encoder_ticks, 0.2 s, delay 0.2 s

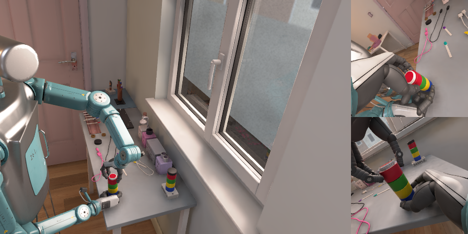R joints 4 1 -39 73 -48 1 124, 403 99 14, 17 91 -37, 98 -18 0, 24, tips 14 20 124, 14 73 125, 6 45 63. L joints 83 5 -111 69 100 -100 -158, 404 103 102, -1 0 -100, 73 -68 0, 42, tips 15 -17 124, 24 -74 125, 5 -74 125. Torso joints 351. Base. Camera 376 -864 980, 25 84 -49, 97 -23 11
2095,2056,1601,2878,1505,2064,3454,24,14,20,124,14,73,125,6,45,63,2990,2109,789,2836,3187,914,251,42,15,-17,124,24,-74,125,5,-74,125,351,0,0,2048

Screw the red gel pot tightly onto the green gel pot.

2096,2060,1596,2885,1507,2057,3456,9,15,47,116,19,47,117,6,45,63,2954,2213,874,2810,3332,1020,591,52,16,-13,124,24,-80,125,6,-79,125,350,0,0,2048
